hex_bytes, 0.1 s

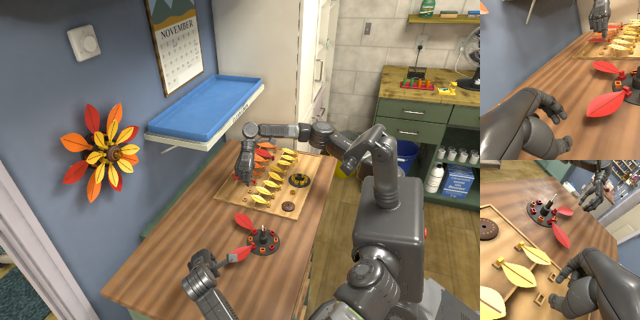R -15 842 1041, -1 100 -1, -28 -1 -96, 9, tips 15 30 124, 15 64 125, 6 43 74, -10 40 66, -22 39 59. L -138 857 620, 23 93 30, 45 17 -88, 26, tips 15 -26 124, 24 -68 126, 6 -67 125, -10 -40 66, -21 -39 60. Base. Camera 920, -4 57 82, 100 6 0

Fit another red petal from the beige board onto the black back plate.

80071381A80281987DE8E800800800800800800800800800800800800800800800800800800800800800B95800800800800800800800800800800800800800800800800800800
